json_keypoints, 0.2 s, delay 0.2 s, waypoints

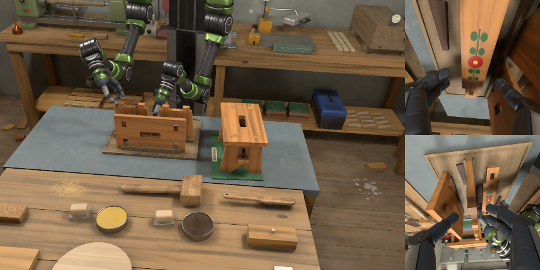R 692 -59 1085, -11 51 -85, -98 -22 0, 48, tips 0 -33 145, 12 32 146, -12 32 146. L 584 62 962, 6 -35 -93, 98 22 -2, 82, tips 0 50 146, 12 -49 147, -12 -49 147. Base. Camera 1951 661 1882, -80 -21 -57, -28 96 4
{"right": {"points": [705.6, -120.2, 1187.5, 725.5, -51.6, 1085.2, 659.0, -66.4, 1085.1], "thumb": [0.0, -33.3, 145.2], "index": [11.5, 31.9, 146.5], "middle": [-11.5, 31.9, 146.5]}, "left": {"points": [576.6, 103.7, 1074.4, 633.8, 73.0, 961.4, 534.5, 50.5, 963.1], "thumb": [0.0, 50.1, 145.9], "index": [11.5, -48.8, 147.0], "middle": [-11.5, -48.8, 147.0]}, "base": [0.0, 0.0, 0.000]}

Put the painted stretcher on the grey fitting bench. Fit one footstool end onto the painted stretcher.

{"right": {"points": [703.5, -119.9, 1188.6, 724.5, -52.2, 1085.9, 657.7, -66.0, 1085.8], "thumb": [0.0, -33.1, 145.5], "index": [11.5, 32.4, 146.6], "middle": [-11.5, 32.4, 146.6]}, "left": {"points": [576.5, 103.8, 1074.6, 634.1, 73.1, 961.6, 534.2, 50.5, 963.2], "thumb": [0.0, 50.4, 145.9], "index": [11.5, -49.2, 147.0], "middle": [-11.5, -49.2, 147.0]}, "base": [-0.1, 0.4, 0.000]}
